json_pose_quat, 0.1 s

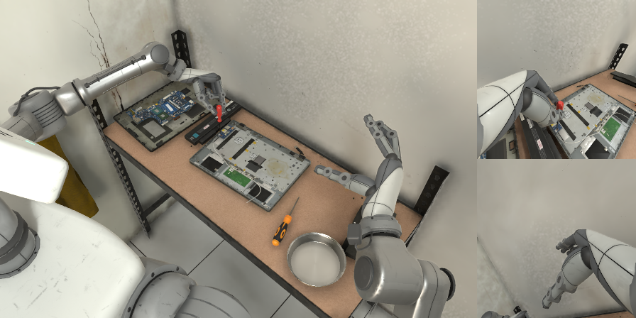R 470 -318 396, 59 80 -10, 76 -51 40, 104, tips 9 -10 133, 25 112 135, 7 113 135, -11 113 131. L 737 86 121, -34 -51 -79, -81 59 -2, 1, tips 17 -38 134, 18 -63 137, 7 -48 69, -11 -36 71. Camera -41 -362 951, 57 29 -77, 40 -92 -5
{"right": {"position": [0.470, -0.318, 0.396], "rotation": [0.172, -0.579, -0.465, -0.647], "gripper": 0.104, "thumb": [0.009, -0.010, 0.133], "index": [0.025, 0.112, 0.135], "middle": [0.007, 0.113, 0.135], "ring": [-0.011, 0.113, 0.131]}, "left": {"position": [0.737, 0.086, 0.121], "rotation": [0.282, 0.426, -0.845, 0.157], "gripper": 0.001, "thumb": [0.017, -0.038, 0.134], "index": [0.018, -0.063, 0.137], "middle": [0.007, -0.048, 0.069], "ring": [-0.011, -0.036, 0.071]}}

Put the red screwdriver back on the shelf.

{"right": {"position": [0.470, -0.319, 0.395]}, "left": {"position": [0.737, 0.082, 0.126], "rotation": [0.300, 0.331, -0.886, 0.128], "gripper": 0.000, "thumb": [0.022, -0.056, 0.128], "index": [0.021, -0.041, 0.128], "middle": [0.007, -0.047, 0.069], "ring": [-0.011, -0.037, 0.070]}}
